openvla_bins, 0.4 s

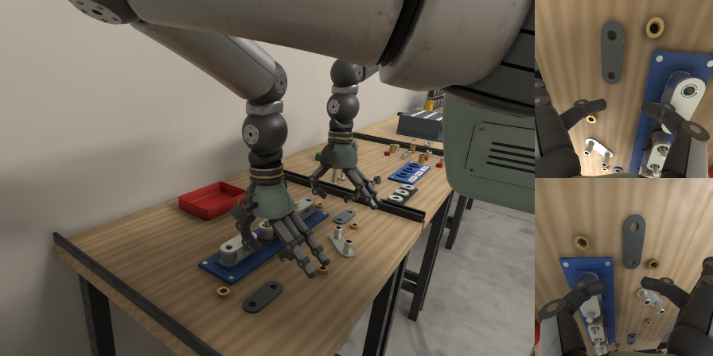R 172 56 882, -4 97 23, 86 15 -49, 44, tips 0 -32 129, 23 102 129, 0 30 130, -23 102 130. L 5 144 647, 4 96 29, -80 -15 59, 44, tips 0 32 129, 23 -102 130, 0 -30 131, -23 -102 130. Base. Camera 415, 6 -93 -36

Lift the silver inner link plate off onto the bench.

106 115 115 123 106 141 91 128 128 128 128 128 128 128 128 128 128 128 128 136 93 188 136 124 139 90 128 128 128 128 128 128 128 128 128 128 128 128 128 128 128
